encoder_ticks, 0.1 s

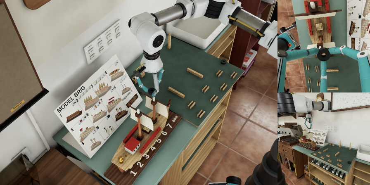R joints 100 33 -89 84 -84 97 -69, 559 -93 1142, 2 -1 -100, 51 -86 2, 26, tips 0 -19 198, 17 10 199, -17 10 199. Torso joints 438. Base. Camera 366 709 2112, 19 -62 -76, -97 -23 -6
3189,2420,1038,3003,1094,3154,1259,26,0,-19,198,17,10,199,-17,10,199,438,0,0,2048

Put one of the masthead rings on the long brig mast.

3203,2314,1046,2908,1100,3164,1271,11,0,-5,194,-3,-2,191,3,-1,191,438,0,0,2048
